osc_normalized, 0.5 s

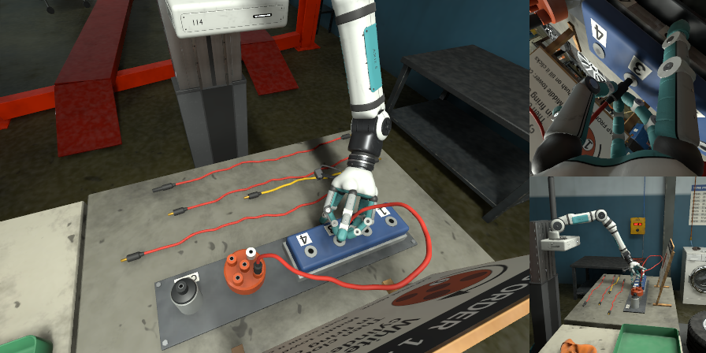R 722 129 109, 59 -47 -66, 55 83 -11, 13, tips 0 -14 146, 97 -32 142, 6 14 145, -7 13 145, -100 -32 140. Base. Camera 930 -163 637, -61 26 -75, 36 93 2

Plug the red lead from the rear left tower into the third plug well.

[-0.004, -0.003, -0.085, -0.003, -0.021, 0.014, 1.00, -0.006, 0.079, -0.068, 0.000, 0.000, 0.000, -0.041, -0.070, -0.059, 0.048, -0.065, -0.055, 0.027, 0.010, 0.012, 0.000, 0.000, 0.000]
